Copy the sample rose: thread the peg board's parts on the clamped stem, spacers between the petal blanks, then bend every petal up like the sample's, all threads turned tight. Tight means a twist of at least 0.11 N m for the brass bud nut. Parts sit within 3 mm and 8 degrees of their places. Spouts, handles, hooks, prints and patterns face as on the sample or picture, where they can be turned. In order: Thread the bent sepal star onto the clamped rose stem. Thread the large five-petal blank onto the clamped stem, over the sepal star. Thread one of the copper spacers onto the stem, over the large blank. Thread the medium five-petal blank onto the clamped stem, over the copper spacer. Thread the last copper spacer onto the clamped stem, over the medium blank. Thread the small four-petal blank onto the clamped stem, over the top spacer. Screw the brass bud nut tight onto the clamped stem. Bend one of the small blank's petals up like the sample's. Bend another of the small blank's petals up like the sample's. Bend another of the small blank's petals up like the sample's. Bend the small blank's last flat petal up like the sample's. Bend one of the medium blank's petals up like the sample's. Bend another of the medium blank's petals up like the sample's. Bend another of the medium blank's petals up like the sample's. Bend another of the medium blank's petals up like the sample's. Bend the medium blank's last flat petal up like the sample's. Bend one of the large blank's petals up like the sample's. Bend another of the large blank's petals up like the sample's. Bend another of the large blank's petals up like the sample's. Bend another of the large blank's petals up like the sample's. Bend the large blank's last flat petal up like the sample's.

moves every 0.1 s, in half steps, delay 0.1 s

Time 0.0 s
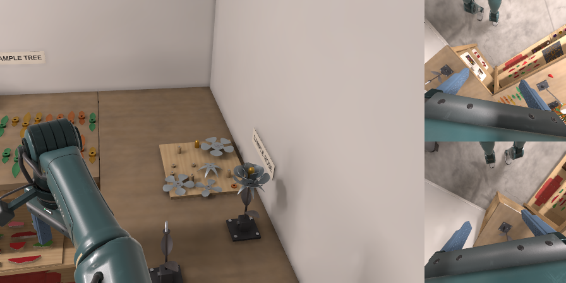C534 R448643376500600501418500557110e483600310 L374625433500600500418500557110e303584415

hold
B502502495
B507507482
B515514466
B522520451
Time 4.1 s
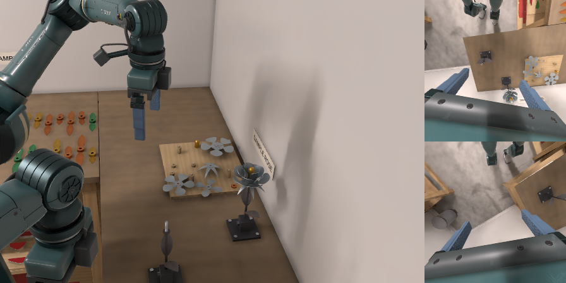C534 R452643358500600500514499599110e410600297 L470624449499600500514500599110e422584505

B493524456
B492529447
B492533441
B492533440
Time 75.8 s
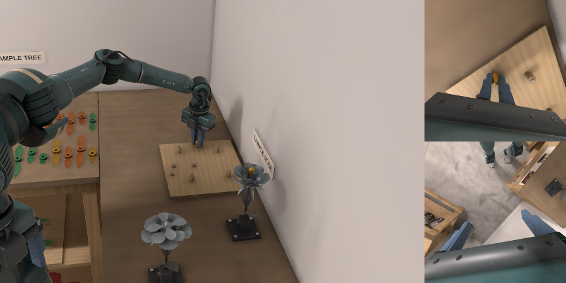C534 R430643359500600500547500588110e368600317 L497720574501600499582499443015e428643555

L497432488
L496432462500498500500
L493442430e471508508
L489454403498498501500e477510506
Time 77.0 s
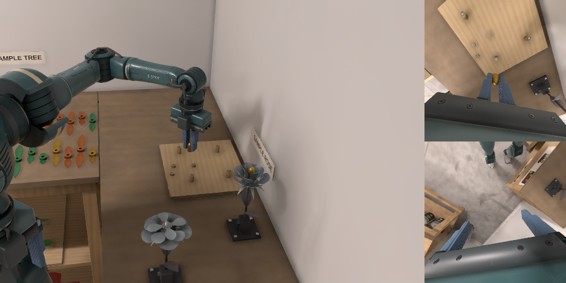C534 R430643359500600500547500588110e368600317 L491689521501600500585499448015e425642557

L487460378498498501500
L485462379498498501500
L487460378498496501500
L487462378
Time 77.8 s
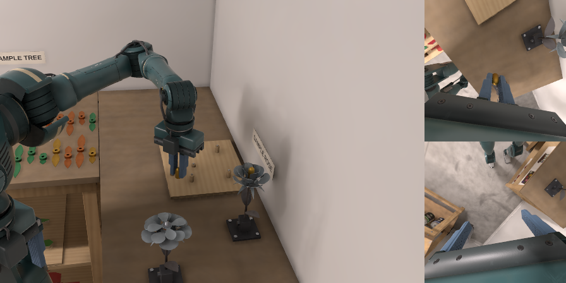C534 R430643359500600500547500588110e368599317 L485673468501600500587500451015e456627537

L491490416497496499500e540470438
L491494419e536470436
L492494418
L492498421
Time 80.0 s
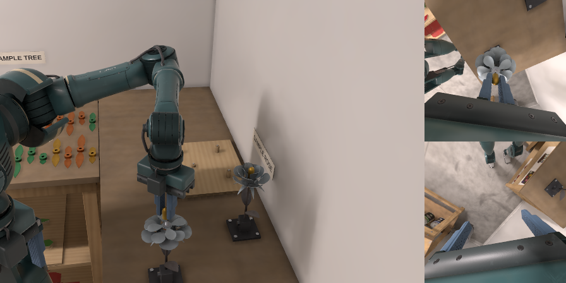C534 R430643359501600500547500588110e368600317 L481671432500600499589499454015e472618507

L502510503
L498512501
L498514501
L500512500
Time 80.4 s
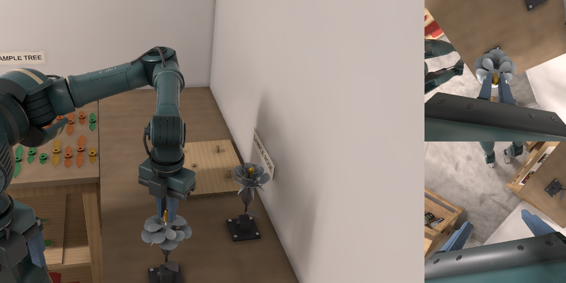C534 R430643359501600500547500588110e368600317 L481673433500600499589500454015e472619508

L502506499
L500504500
hold
hold
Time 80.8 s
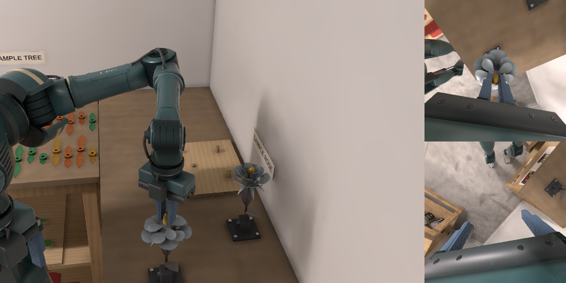C534 R430643359501600500547500588110e368600317 L481675433500600499589500454015e472620508

L500502500
L500504500
L500506500
L500506500500506500500
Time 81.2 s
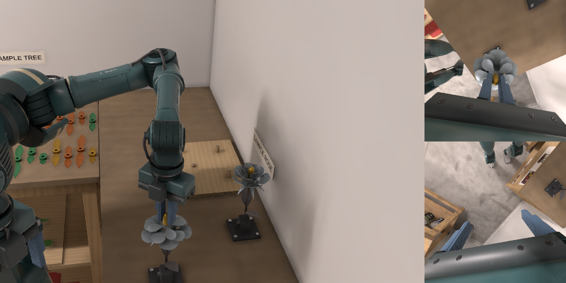C534 R430643359500600500547500588110e368600317 L481676433500600499589499454015e472620508

L500506500500532500500
L500506500500564500500e499502503
L500506500500590500500
L498506501500608500500
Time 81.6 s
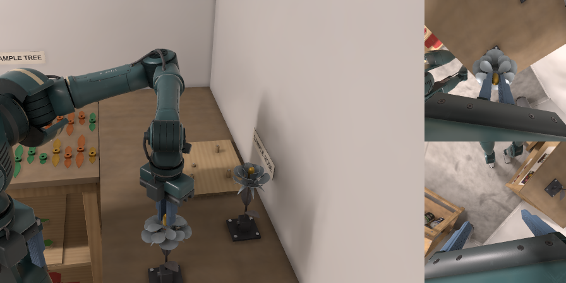C534 R430643359501600500547500588110e368600317 L481676433500600499575499434015e472620508

L498506501500616500500
L498506501500618500500e502508499
L498506501500616500500
L498506501500616500500
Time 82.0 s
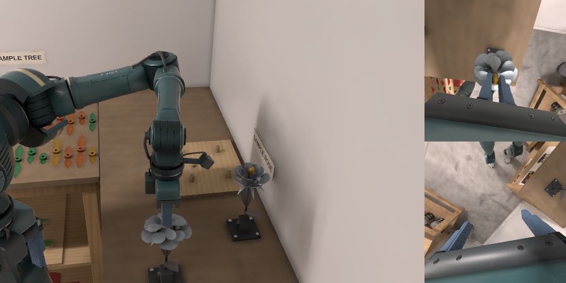C534 R430643359501600500547500588110e368600317 L481676433500600499501499400015e473622508

L498506501500616500500
L498506501502618499500e502506499
L498506501502616499500
L498506501501616502500
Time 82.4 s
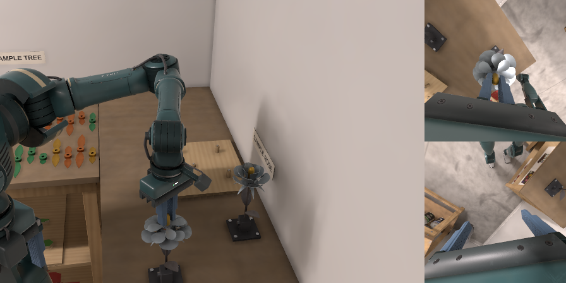C534 R430643359501600500547500588110e368600317 L481676433500600499425499434015e473623508

L498506501501616502500e502506499
L498506501501616502500
L498506501503616501500
L499506503503618501500
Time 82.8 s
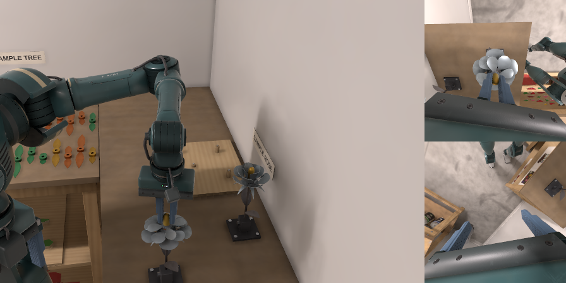C534 R430643359501600500547500588110e368599317 L481676433499600500401499514015e473625507

L499506503501618502500e500504500
L499506503501618502500
L499506503503618501500
L499506503503616501500
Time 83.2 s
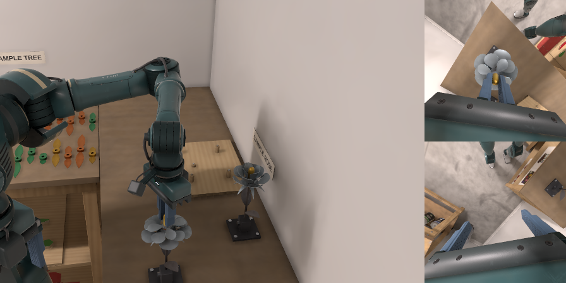C534 R430643359501600500547500588110e368600317 L481676433500600500447500585015e473626507

L499506503501616502500e500502500
L499506503501616502500
L499506503502616499500
L499506503502614499500
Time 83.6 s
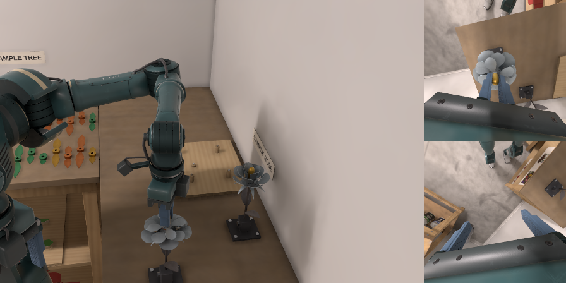C534 R430643359501600500547500588110e368600317 L481676433501600500531500595015e474627507

L499506503503600501500
L499506503503582501500
L499506503503548501500
hold
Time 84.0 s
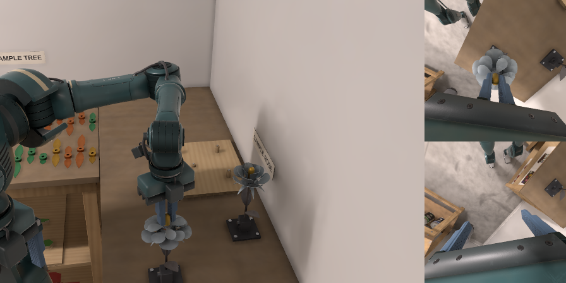C534 R430643359501600500547500588110e368600317 L481676433501600499587500550015e474629508

hold
hold
L499506503502502499510
L499504503502496499500
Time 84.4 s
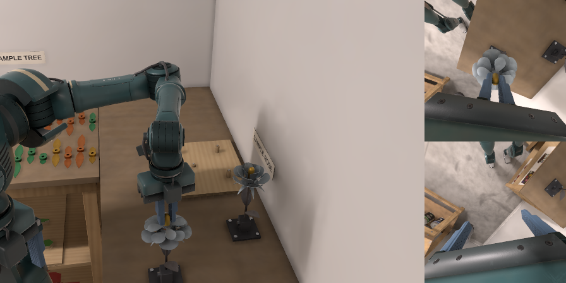C534 R430643359501600500547500588110e368600317 L481676433501600499590499543015e474629508

L500500500500468500500e499488498
L499498498500434500500
L500498500500408500500
L500500500500392500500
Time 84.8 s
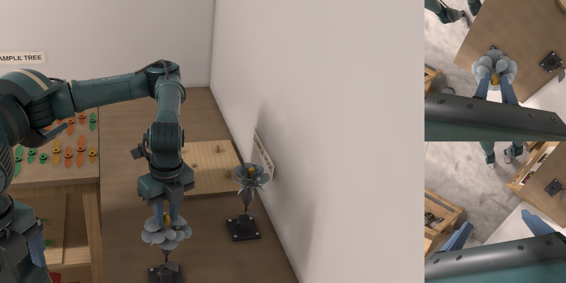C534 R430643359500600500547500588110e368600317 L481676433501600500577499564025e474627508

L500500500500384500500
L500500500500380500500
L500500500498382501500e498490501
L500500500499382498500
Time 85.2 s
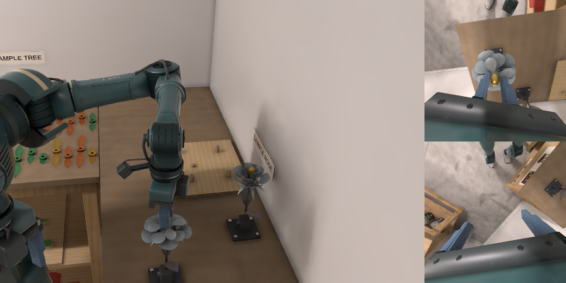C534 R430643359501600500547500588110e368600317 L481676433500600501503499600025e474627507

L500498500499382498500
L500500500500384500500
L500500500500384500500e498490501
L500500500500384500500
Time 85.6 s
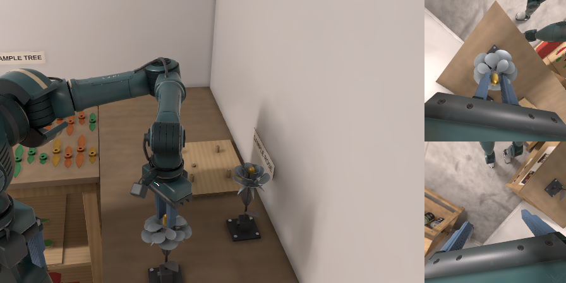C534 R430643359501600500547500588110e368600317 L481676433500600501424499565025e473626507

L500498500499382498500
L500498500499382498500
L500500500498382501500
L500500500498382501500e497488502
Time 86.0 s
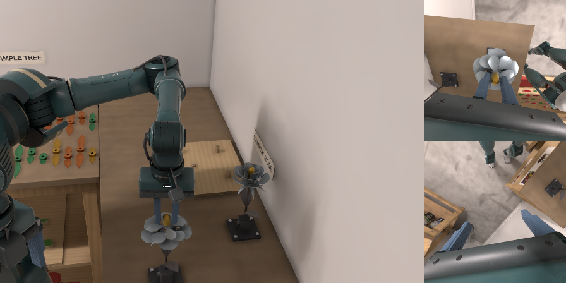C534 R430643359501600500547500588110e368600317 L481676433500600500401500483025e473624507

L500500500500382500500
L499498498500382500500
L499500498500382500500
L500500500500382500500
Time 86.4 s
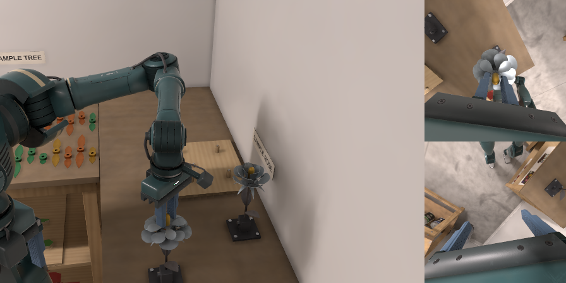C534 R430643359501600500547500588110e368600317 L481676433499600499451499413025e473622508

L500500500500384500500e498490501
L501500502500384500500
L500500500500384500500
L500500500500384500500
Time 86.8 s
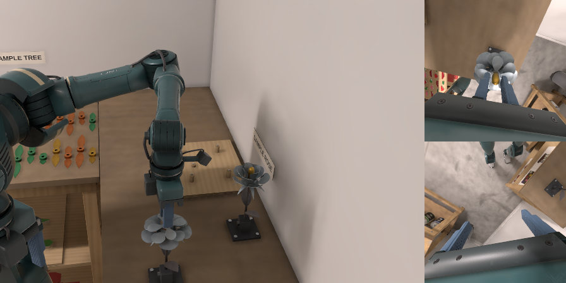C534 R430643359501600500547500588110e368599317 L481676433500600499537499407025e472621508

L500498500500398500500e497486499
L500498500500418500483
L500500500500454500500
L502504499500490500500
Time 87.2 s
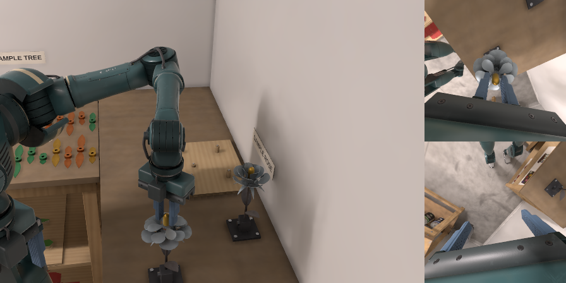C534 R430643359501600500547500588110e368600317 L481676433500600499590499457020e472619508

L498504501500530500500
L500504500500566500500
L498504501500594500500
L498504501500612500500
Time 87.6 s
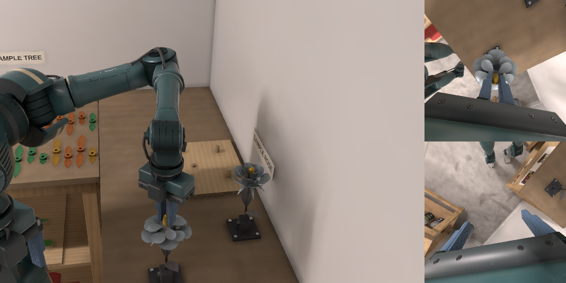C534 R430643359501600500547500588110e368600317 L481676433501600499582499443015e472619508

L498504501503620501500e502506499
L498504501502622499500
L498504501500622500500
L498504501501620502500
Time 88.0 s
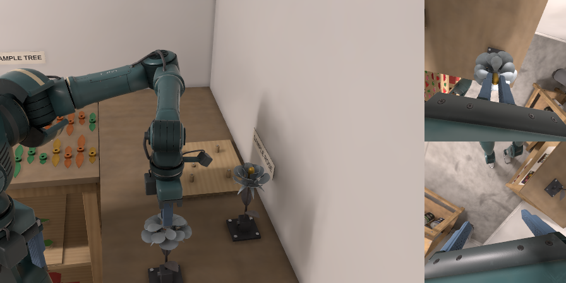C534 R430643359501600500547500588110e368600317 L481676433500600499511499401015e472621508

L498504501501622502500e502506499
L498504501501622502500
L498504501500620500500
L498504501500620500500
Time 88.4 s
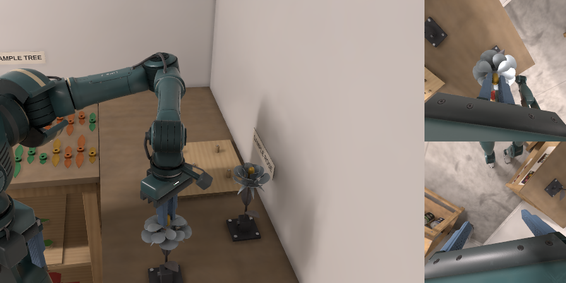C534 R430643359501600500547500588110e368600317 L481676433499600499429499429015e473623508

L499504503503622501500e502504499
L499504503503622501500
L499504503503622501500
L499504503500620500500
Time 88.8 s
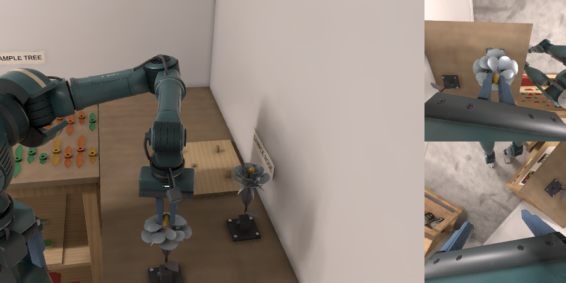C534 R430643359501600500547500588110e368600317 L481676433499600500401499511015e473624507

L499504503501620502500e500502500
L499504503503620501500
L499504503502620499500
L499504503501620502500
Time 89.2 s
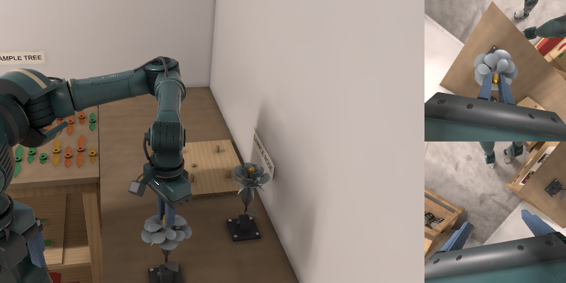C534 R430643359501600500547500588110e368600317 L481676433500600501446500584015e473625507

L499504503501620502500
L499504503503620501500e501506502
L499504503502620499500
L499504503502616499500
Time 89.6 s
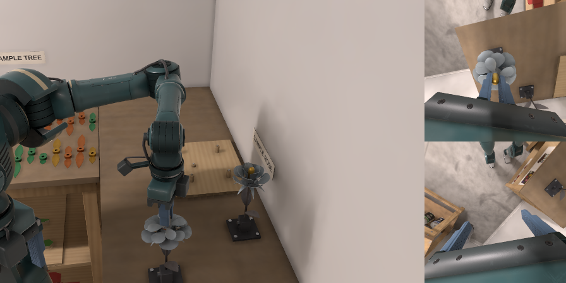C534 R430643359501600500547500588110e368600317 L481676433501600500532500595015e474627507

L499504503503602501500e500502500
L499504503503582501500
L498504501503548501500
hold
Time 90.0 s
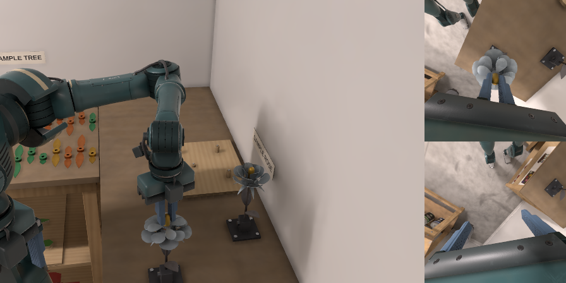C534 R430643359501600500547500588110e368600317 L481676433501600500588499547015e474628508

L498504501500504500500
hold
hold
L498502501500500500510
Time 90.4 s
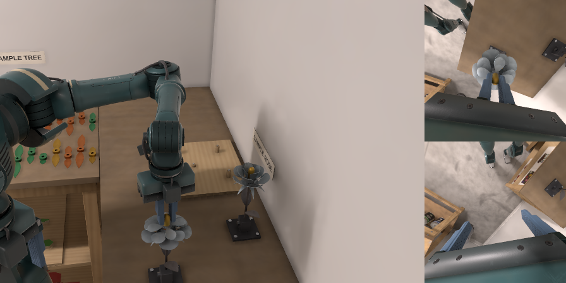C534 R430643359501600500547500588110e368600317 L481676433501600499592499540015e474628508

L498502501500494500509
L501502502500466500500
L500500500500434500500
L500498500500408500500
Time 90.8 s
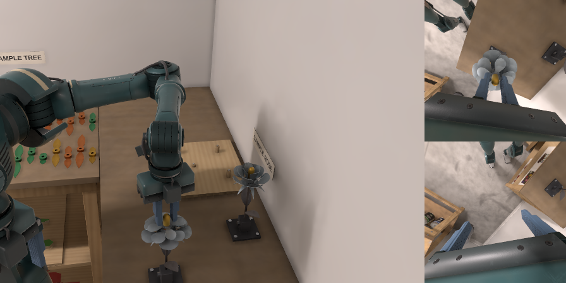C534 R430643359501600500547500588110e368600317 L481676433501600500587499550024e474628508

L500498500500390500500e499488498
L500500500500382500500
L500500500500382500500
L500500500500380500500
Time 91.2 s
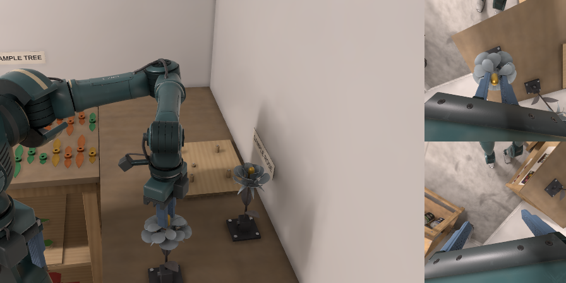C534 R430643359500600500547500588110e368600317 L481676433501600501528499596024e474627507

L500500500500382500500
L500500500499382498500e498490501
L500500500499380498500
L500500500498382501500
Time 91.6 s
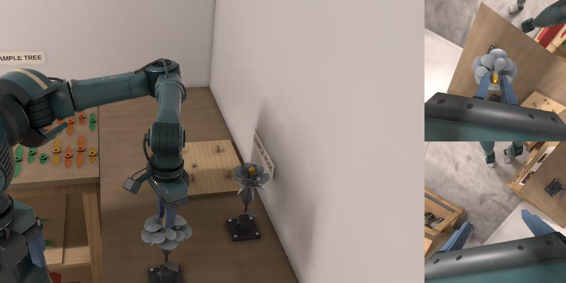C534 R430643359501600500547500588110e368600317 L481676433500600501442499581024e474626507

L500500500498382501500
L500500500500382500500e498492504
L500500500500382500500
L500500500500382500500
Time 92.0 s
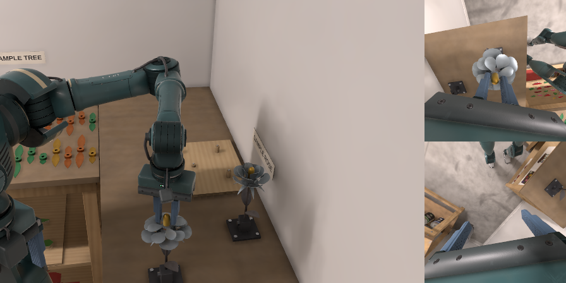C534 R430643359500600500547500588110e368600317 L481676433499600500400499506024e473625508

L500500500500382500500e498492504
L500500500500382500500
L500500500500382500500
L500500500499382498500e497488502
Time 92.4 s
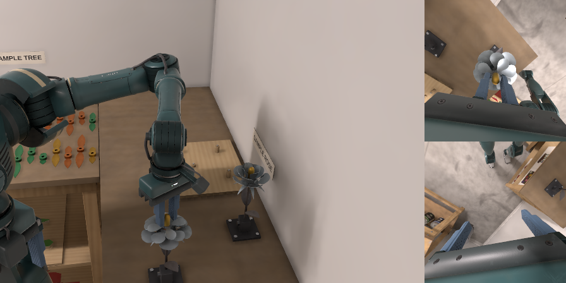C534 R430643359501600500547500588110e368600317 L481676433499600500433499426024e473623508

L500500500499382498500
L500500500500380500500
L500500500500380500500
L502500499500382500500e499490498
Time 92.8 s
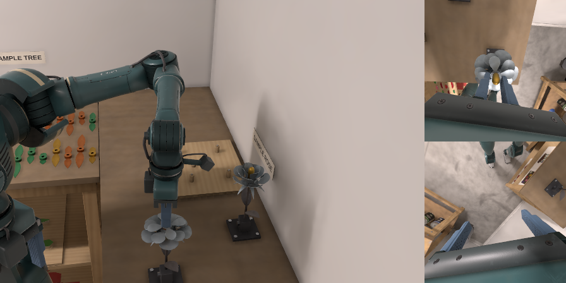C534 R430643359501600500547500588110e368600317 L481676433500600499516499401024e472621508

L502500499498386501500
L500500500498398501500
L498500501500418500484
L500500500500454500500
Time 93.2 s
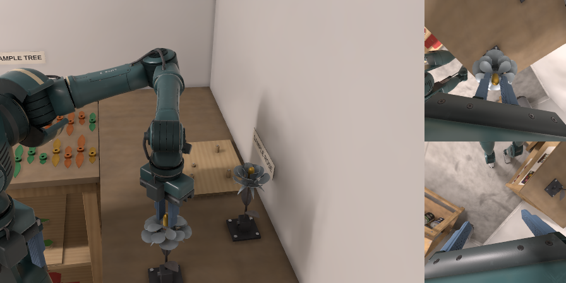C534 R430643359501600500547500588110e368600317 L481676433500600499584499446024e472620508

L500502500500490500500
L500502500501530502500e499494498
L500502500501566502500
L498502501500594500500
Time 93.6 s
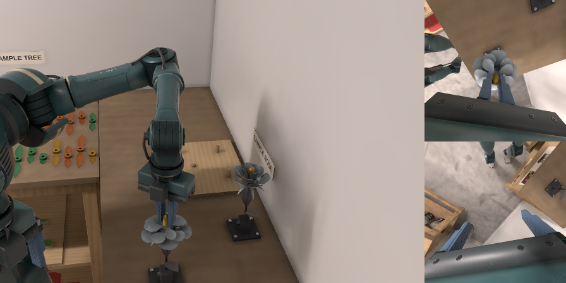C534 R430643359500600500547500588110e368600317 L481676433500600499590499456015e472619508

L498502501500610500500
L498502501500618500500
L498504501500618500500
L498504501500620500500e502506499
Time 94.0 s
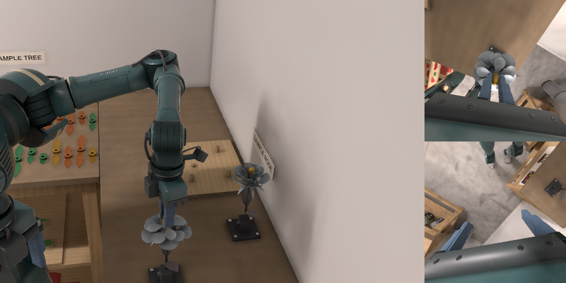C534 R430643359500600500547500588110e368600317 L481676433500600499532499405015e472621508

L498504501502620499500
L497504502502618499500
L497504502500618500500
L497504502501618502500e500502500
